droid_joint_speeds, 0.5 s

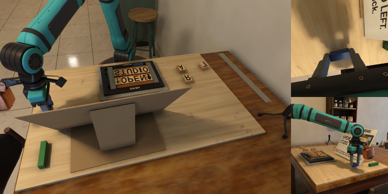R joints 14 16 91 0 73 57, 784 -174 58, 0 0 -100, 94 34 0, 49. Camera 1215 202 593, -70 -2 -71, -6 100 3

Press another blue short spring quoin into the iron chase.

[-0.11, -0.29, 0.29, 0.00, 0.00, -0.61, 0.69]
